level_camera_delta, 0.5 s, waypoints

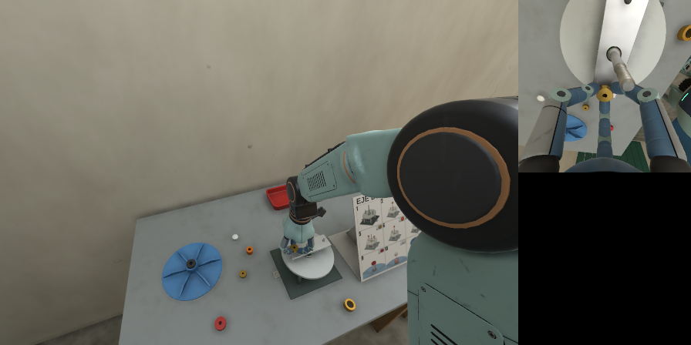R 112 581 365, 0 100 1, 3 1 -100, 20, tips 0 -17 146, 16 9 146, -16 9 146. Base. Camera 721, 0 61 79, 100 0 0

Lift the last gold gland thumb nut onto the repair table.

R500495500500500500485t500510495i486492492m514493492
